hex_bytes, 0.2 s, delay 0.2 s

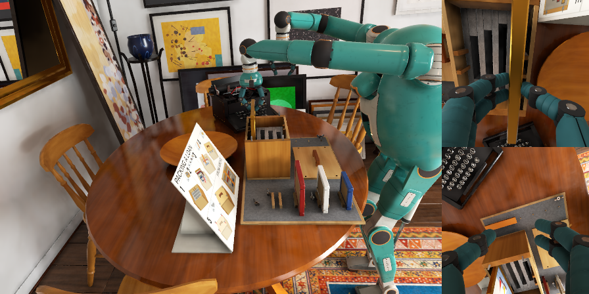R 260 398 1547, 1 100 1, 94 0 -35, 50, tips 0 -34 145, 12 33 147, -12 33 147. L 90 460 1271, 2 100 -1, -100 2 9, 10, tips 0 14 144, 12 -14 146, -12 -14 146. Base. Camera 736, -4 44 89, 100 9 0

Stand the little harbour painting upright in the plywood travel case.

8008008008008008009B180080080080080080080080080080180183D800800800FFF800800800800800800800800800800800800
